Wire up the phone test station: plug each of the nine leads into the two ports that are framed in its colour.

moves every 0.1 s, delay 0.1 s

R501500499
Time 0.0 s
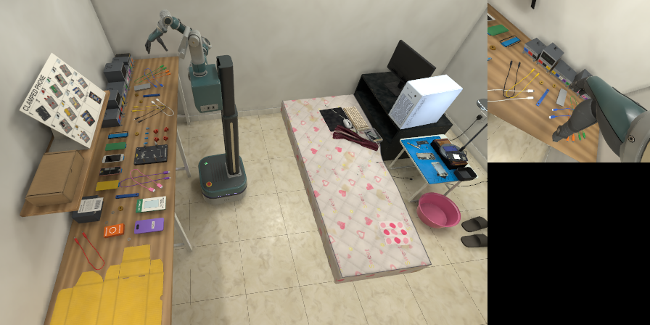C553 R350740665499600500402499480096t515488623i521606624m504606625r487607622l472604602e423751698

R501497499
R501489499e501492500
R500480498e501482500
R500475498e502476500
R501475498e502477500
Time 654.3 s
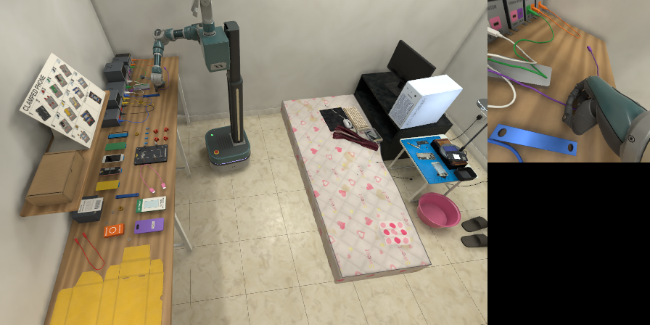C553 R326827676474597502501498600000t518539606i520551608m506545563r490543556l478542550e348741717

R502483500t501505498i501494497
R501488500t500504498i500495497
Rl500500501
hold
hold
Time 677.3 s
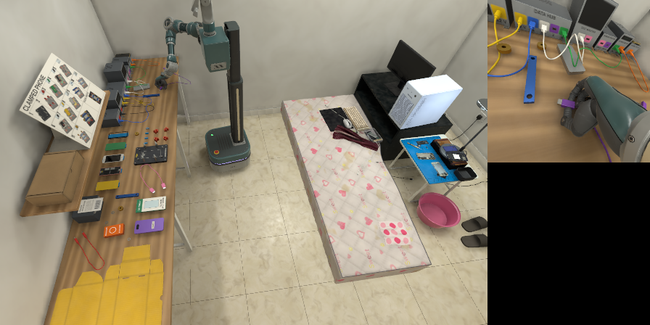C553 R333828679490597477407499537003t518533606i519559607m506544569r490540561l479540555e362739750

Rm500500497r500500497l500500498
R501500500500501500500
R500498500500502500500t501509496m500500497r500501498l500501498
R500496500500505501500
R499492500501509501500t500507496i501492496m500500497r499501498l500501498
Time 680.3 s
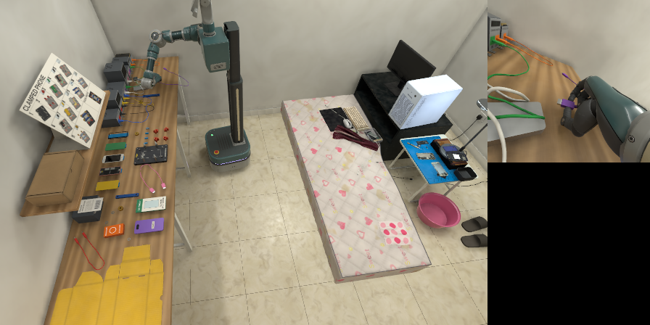C553 R322821691487588545525459588005t518533606i518560608m506545562r490543556l478542551e346738704

R506505497487488503500
R507506497486487503500
R506507498486487502500t499504498
R506509498487488502500t499503498e504499525
R505510498488491501500e505504524
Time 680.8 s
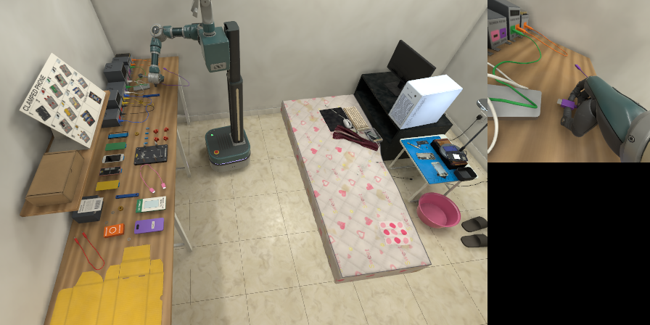C553 R324825689475595519506481598005t518533606i518560608m506545562r490543556l478542551e347734716

R504510498490494501500
R503508499493496500500
R502504499495498500500
Rt500503498
R501501499t499504498i501493497
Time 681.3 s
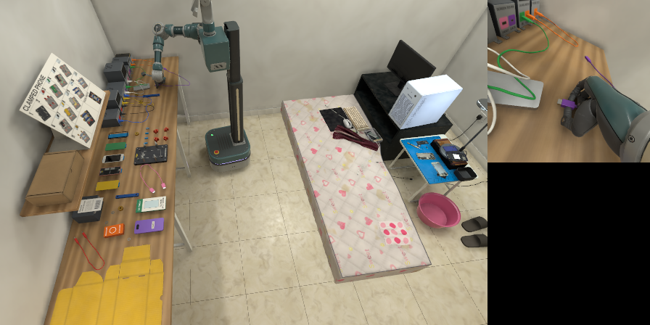C553 R325828689474596506500494600004t518533606i518560608m506545562r490543556l478542551e349735723

Rt499506497i501492496
Ri502491496
Rt500505498i501493497
Rt500502499i500497499
Rt500499500i500501500
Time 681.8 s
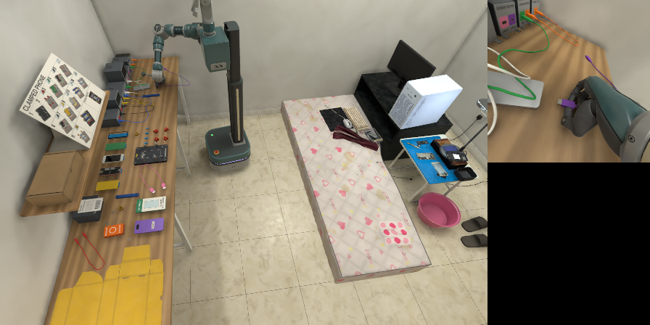C553 R325828688474596506500494600004t518534605i518560608m506545562r490543556l478542551e348735723

Rt500498500i500501500
Rt500497501i500502500
Rt500497501i500502500
Rt500497501
hold
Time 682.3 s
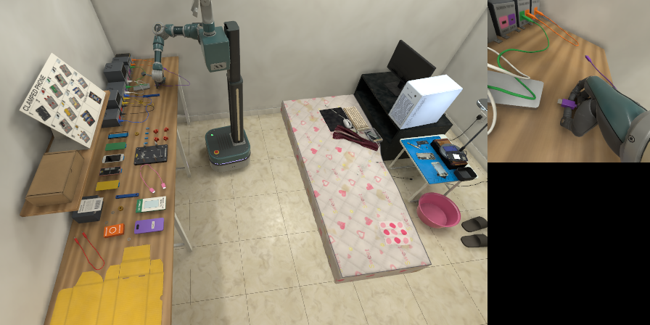C553 R325828688474596506499494600008t518532605i518563608m506545562r490543556l478542551e348735723

Rt500497501
Rt500497501
Ri499501500
Rt499497502
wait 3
Ri500499500
hold
hold
R501499499500500500500t500497502
hold
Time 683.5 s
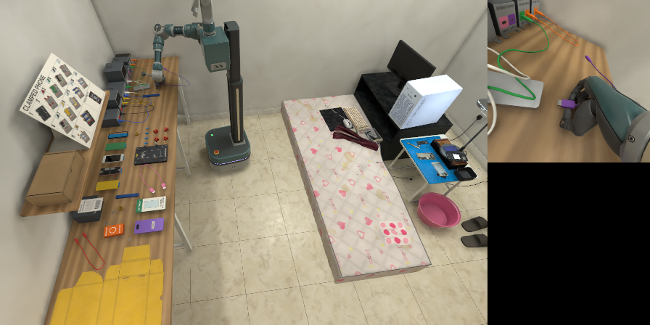C553 R325828688474596506499494600010t518530605i518563608m506545562r490543556l478542551e349735723

hold
hold
hold
Rt499498500
Rt499499500
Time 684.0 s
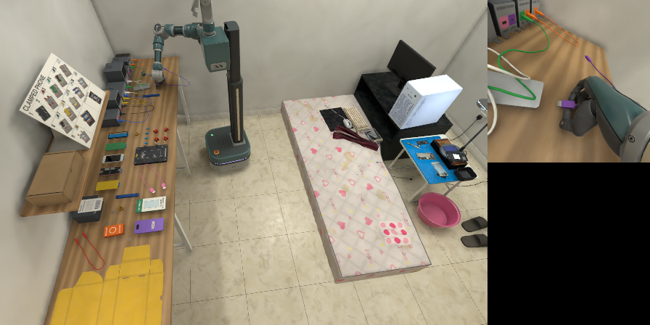C553 R325828688474596506499494600011t518528606i518563608m506545562r490543556l478542551e349735723

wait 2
Rt499496501i499504500m500499504r500500503l500499503
Rt499495501m500499506r500499504
Rm500500507r500498507l501498506
Ri500501500m500500506
Rm500500506r500500504l500500503
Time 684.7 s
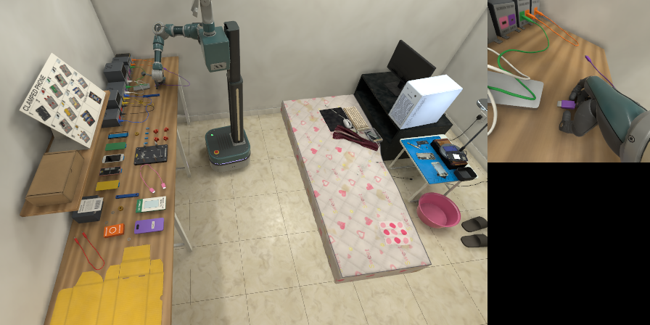C553 R325828688474596506500494600016t517525606i517567608m506544570r490541562l479540557e349735723

Rt500498502r500500502l500500502
Rr500500502l500500502
Rm500500501
R501500499
R502500500500498501500r500499501
R504499500501495504500
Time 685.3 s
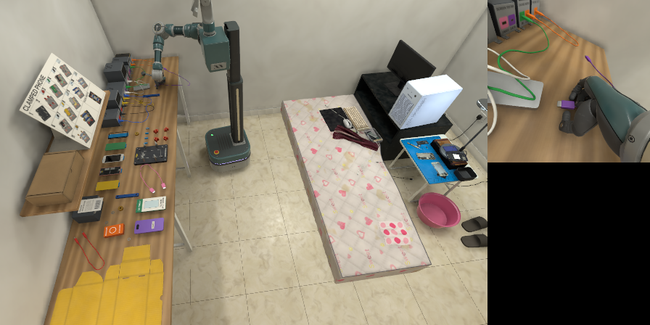C553 R325828688474596505499494600016t517525607i517567608m506544574r490541565l478540559e349735723

R507496502501491507500t500504500i500497500
R511493503501487509500t500505499
R512492504501486509500t500505499
R512494502501488508500t500502499i501497499
R509496501501492506500t500499500i500499500
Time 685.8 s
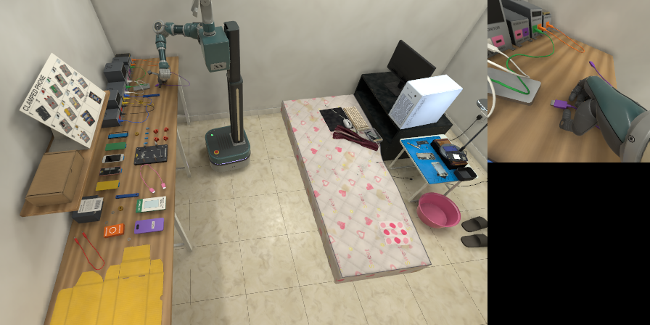C553 R329825689461592500480491598010t518529606i518564608m506544574r490540566l478540559e349733726

Rt500500499i501497499
Rt501505498i501494498m500500498r500501498l501500498
Rt500501500i500499500m500500501r500501500l500499500
Rt500500501i499503501m500500501r500500501
Ri499504501m500500501
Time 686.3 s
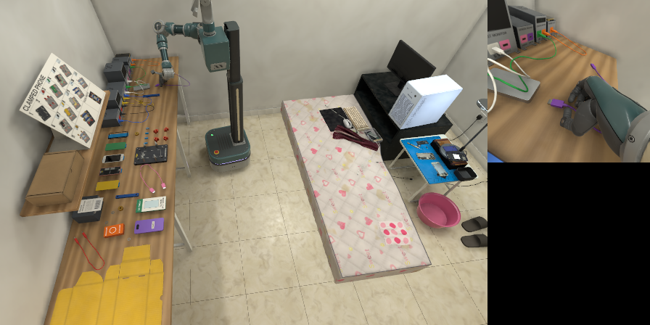C553 R330824690459591499477490597007t518531606i518562607m506543574r490541566l478539559e349733726

hold
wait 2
R500499499499499497500t500501500i500499500
R499499499498499494500t500502500i500498500
R498499500498498490500t500503499i500497499r500500499e505498515
R498501500498498488500t500502500i500499500e506501517
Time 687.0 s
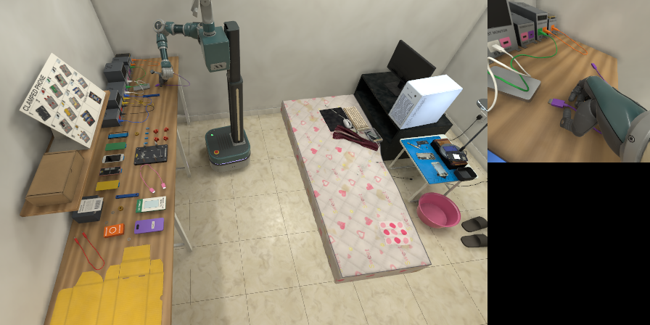C553 R329824689464593497475493597007t518531607i518562608m506543574r490540566l478539559e350732729

R498501500499498489500t500503499i500497499m500500499
R499501499499499492500t500500501i500500501m500500501
R500500498500499495500t500499500m500500501
R501500499m500500501r500500501
hold
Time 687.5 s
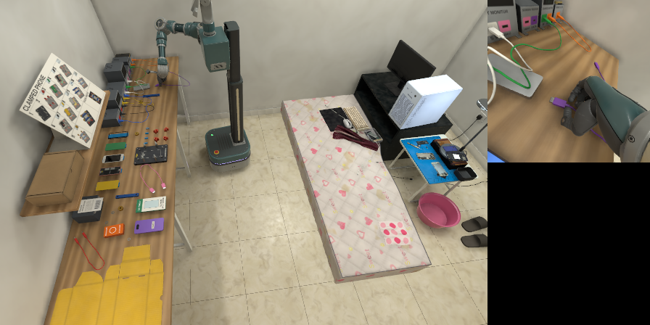C553 R329825689479598495473499596005t518533606i518561608m506543575r490540566l478539559e351732732

hold
Rt500505500i501494500
hold
Ri501494499
Ri500494499
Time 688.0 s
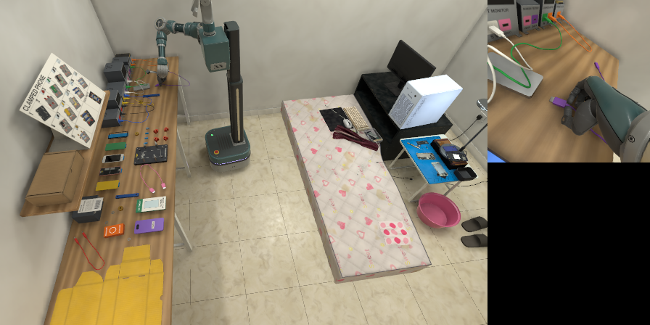C553 R329825689479598495472499596000t518536606i519556608m506543575r490540566l478539559e351732732

Rt500501500
Rt500501500
Rt500499499i500499499r500500499
Rt501502498i501497498m500500498r500500498l501501499
Rt501505496i501494496m500500497r500500497l501501497
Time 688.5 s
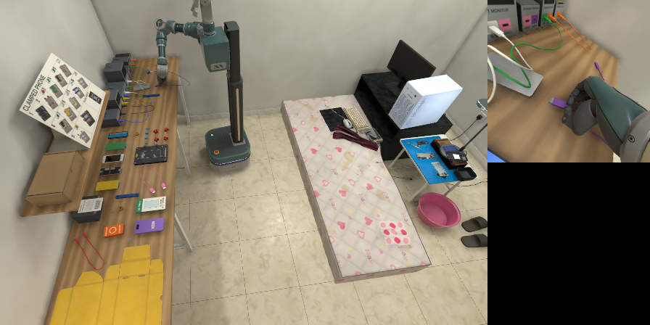C553 R329825689479598495472499596000t518536606i519553608m506543574r490540566l478539559e351732732

Rm500500497r500500497
Rt500507497i501493497m500500497r500500497l501500497
Rm500500497r500500497
Ri501493496m500500497r500500497l500500498
Rm500500497r500500497l500500498
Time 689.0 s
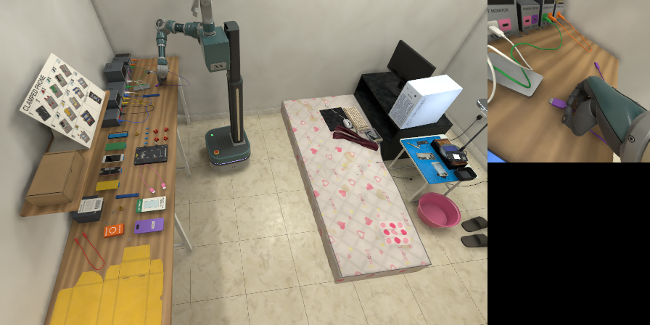C553 R329825689479598495472499596000t518536606i519552608m507543569r490540561l479540554e351732732

hold
R502501499500500503500t500506497i501494496m500500497r500501497l500501498
R503503499501500507500t500505497i501495496m500500497l500501498
R503505500502500509500i501495497m500500497
R502506500502500510500t501504498m500501498r499501499l500501499
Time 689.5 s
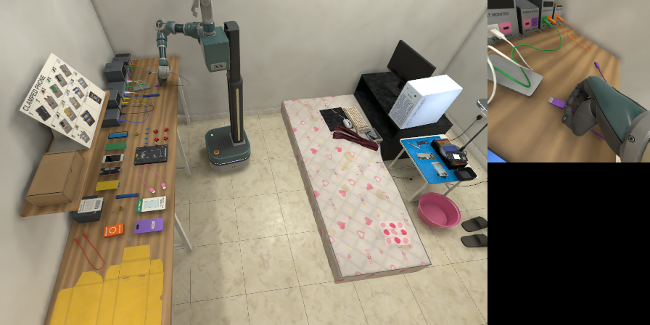C553 R329827689471596496472496596000t517537606i519552608m507544565r491541557l479540552e351733730

R502505500501500509500i501496497m500501498
R502505499501500506500m500501499r499501499
R502503499501500504500t500503499i500497498r500502500
R501502499m500500501r500501500
Rt500503499i501496498
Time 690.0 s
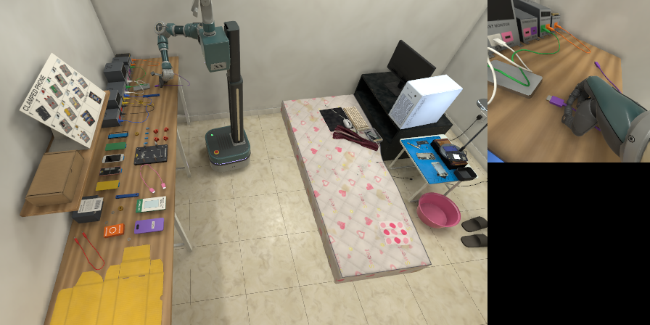C553 R329828689461592497473491596000t518537605i519552607m507545563r490543557l478541551e350736728

hold
hold
R501500499500500500500
hold
hold
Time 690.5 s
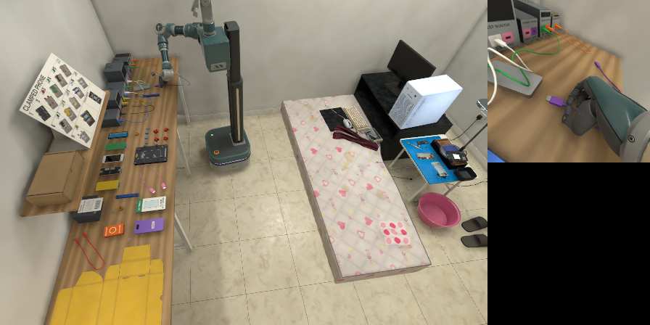C553 R329828689461592497473492596000t518537605i520552608m507545564r490542557l478541551e350736728

hold
R501499499
hold
hold
hold
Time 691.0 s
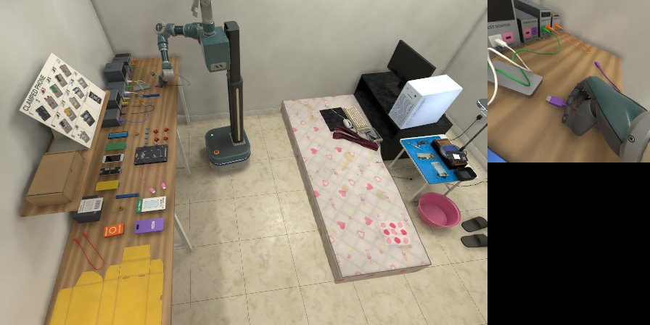C553 R329828689461592497473492596000t518537606i520552608m507545564r490542557l478541551e350736728

Rl500500501
Rt500501499i500500499m500499503r500500502
Rt500498500i499506500m500499507r500498506l501498505
Rt500496500i499509500m500499508r500499505l501497505
Rt500496501i499509501m499500506l501498506
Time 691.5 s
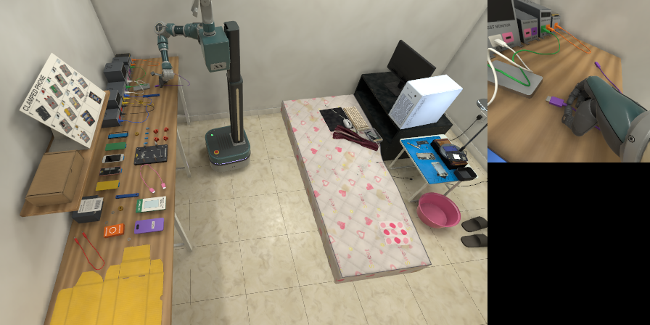C553 R329828689461592497473492596000t518535605i519556607m507543570r490541562l479539556e350736728

Rm500499503r500500502
Ri499502500m500500502r500500502
R501500500r500500502
Rt500498501r500500502
Rt499498501l500500501
Rr500499501
Rr500499501
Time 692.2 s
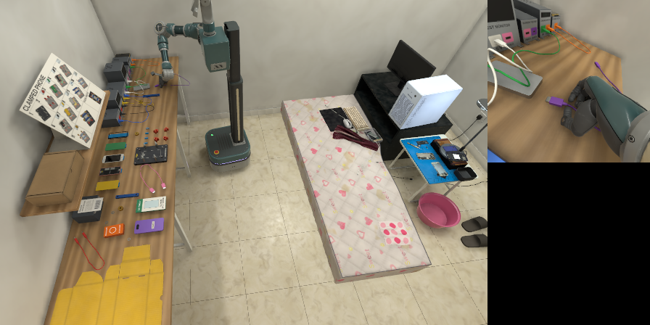C553 R329828689461592497473492596005t518533606i518562608m507543574r490540566l479539560e350736728

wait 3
R501500499500499497500t499498501
R500500499499498494500
R498498499499498492500t499497502
R497497498499498492500
R497498496499499493500t500499501
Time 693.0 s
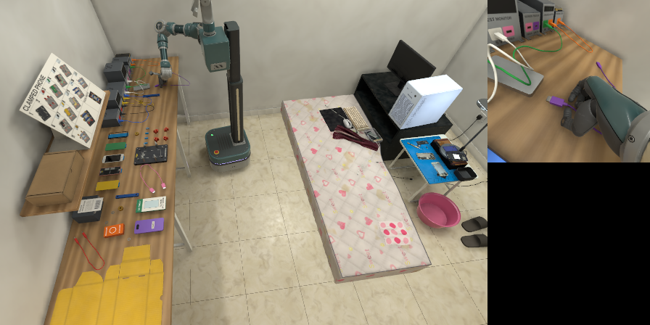C553 R328827689471596495470496595007t517531607i518562608m507543574r490540566l479539560e351734730

R498499497499500495500t500501499
R499499498
hold
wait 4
R501498499
R501497499
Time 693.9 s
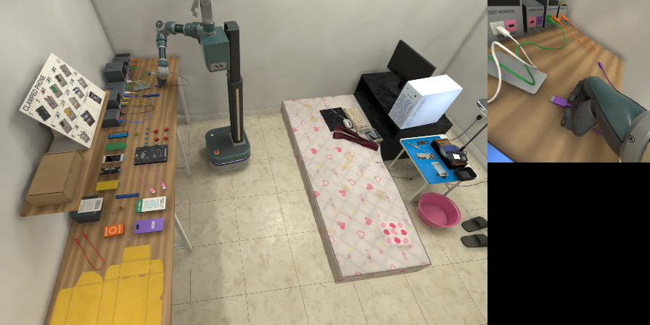C553 R328827688476597494470498595006t517532607i518562608m507543574r490540566l479539560e351733731

hold
R501498500
hold
hold
R501500499t500503500i500497500
Rt501505500i501495500
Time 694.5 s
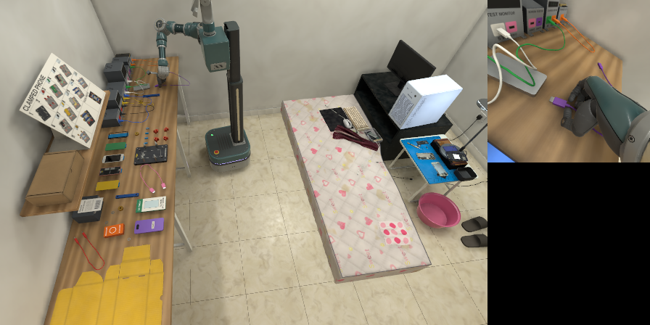C553 R328827688475597494470498595006t517532607i518562608m507543574r490540566l479539560e351733731

hold
Rt500503500i500495500
Rt500498500i500495500
Rt500501498i500497498r500500499l500500499
Rt501506495i501494495m500500497r500500497l501500497
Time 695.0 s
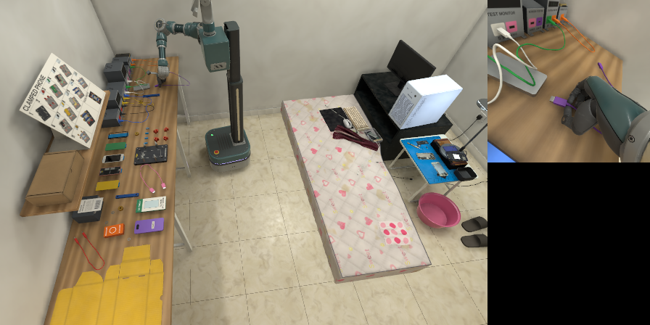C553 R328827688475597494470498595000t518534607i519555608m507543574r490540566l479539560e351733731

Rt501511495i502491495
Rm500500497r500500497l501501497
Rm500500497r500500497l501501497
Rt501509496i501491494m500500497
Ri501490494m500500497r500500497l500500498
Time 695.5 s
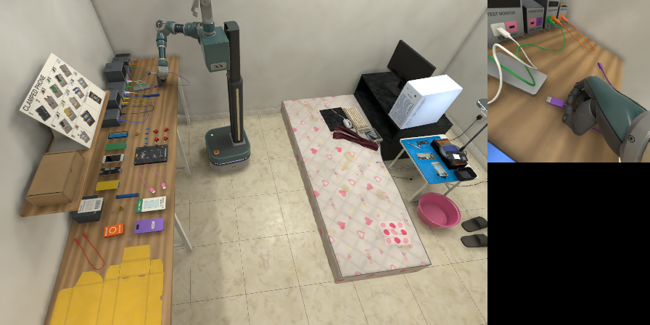C553 R328827688475597494470498595000t518541604i520551606m507543569r490540561l479540555e351733731

Rt501507497m500500497r500500497l500500498
hold
R500497499500497502500t501503498i501497497m500500501r500500501l501500500
R500495499500495503500t501500500i500501499l500500503
R499494499501494504500t500491503i498511501m499500507r500501505
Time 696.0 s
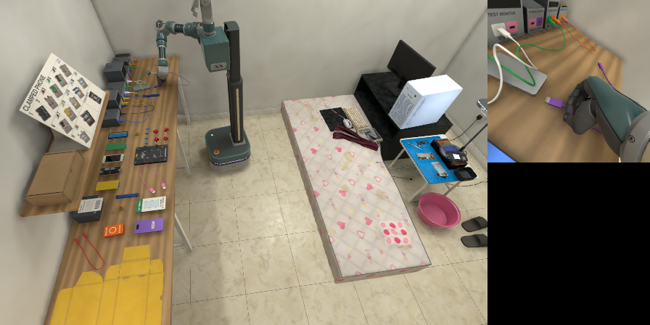C553 R327826688474596493467498594000t517541604i519551606m507543567r490540559l479540554e351732731

R497494498501495505500t500487503i498515501
R496495497500497504500r500500504l500500502
R496497497500499503500m500501502
Rt500498499r500500502l500500502
R500499499l500500502
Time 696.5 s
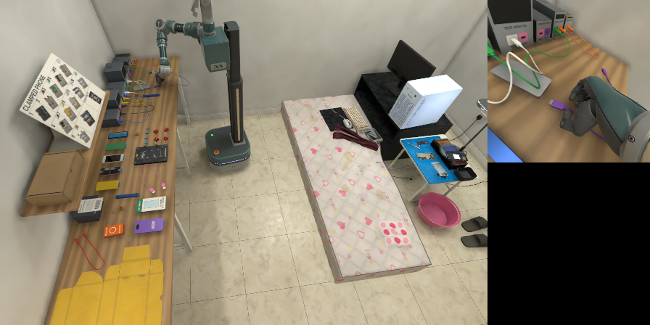C553 R325824687469595492462495592012t517528607i518566607m506544574r490540565l479539557e351731731

hold
hold
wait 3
R499501497502500499500t500501500i500499500
R498503495503500498500t500504499i500496499m500500498r500500499l501500499
R497504494503501498500t500501500i500499500m500499500r499500500l501500500
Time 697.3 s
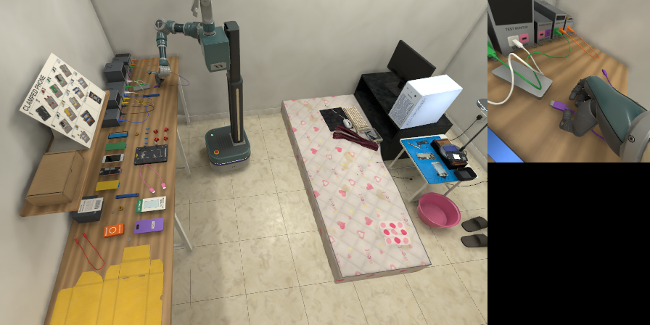C553 R324825687470595495462493592011t517529606i518566607m506544574r490541566l479539559e350732729

R498504496502501499500t501505499i501495498m500500499r500500499l500500499
Rt500500501i500499500m500500501r500500501l500500501
R501500499501500500500t500503499i500495499m500500499r500500499l500500499
Rt500497501i500502501m500500501r500500501l500500501
Ri500502501
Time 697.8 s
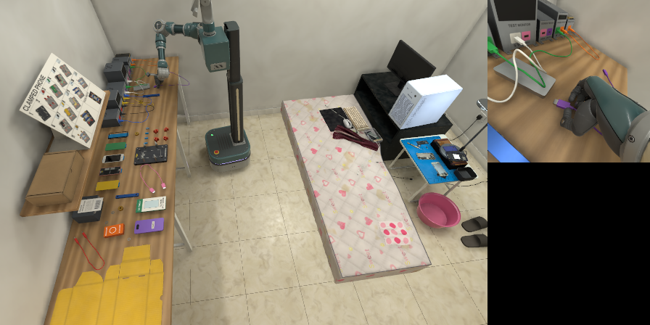C553 R324826686471596497463492592007t518531606i518563607m506543573r490540566l479539559e350733727

hold
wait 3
Rt500505500i500495500
hold
Ri501495500
Rt500502500i501495500
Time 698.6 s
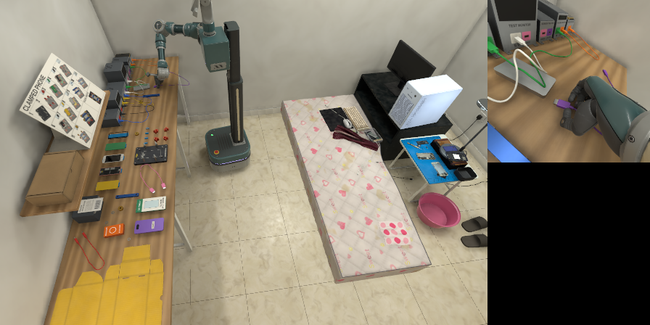C553 R324826686471596497463492592004t518533607i518560608m506543574r490540566l478539560e350733727

Rt500498499i500498499
Rt500502497i500496497m500500498r500500498l500500499
Rt500506496i501494496m500500497r500500497l501500497
Rt501508496m500500497
Rt501508496i502491496m500500497r500500497
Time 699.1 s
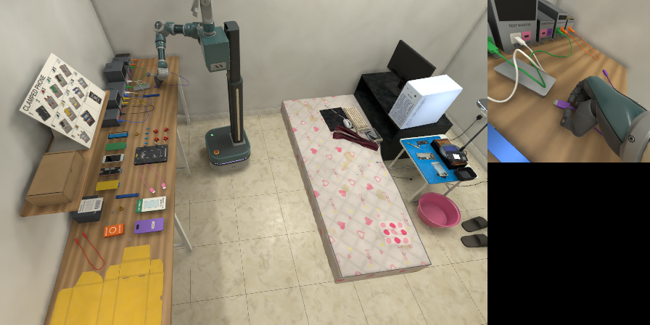C553 R324826686471596497463492592004t518533606i518560608m506544572r490540564l479539558e350733727

Rm500500497r500500497l501500498
Rt500508496m500500497l500500498
Rm500500497r500500497l500500498
Rm500500497l500500498
R502501499499500503500t501512494i502487493m500500497r500500497l500501498
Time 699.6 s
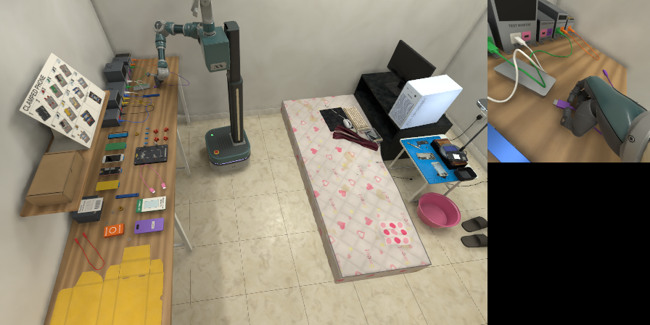C553 R324826686471596497463492592004t518533606i519559608m506544567r490540560l479540555e350733727

R502502499497500507500t501514493i502486492m500500497r500501497l500501498
R503503500496500510500t501515492m500501498l500501498
R502503501495500512500i500486491m500501498
R502503500496500510500r499501499l500501499
Rm500501499
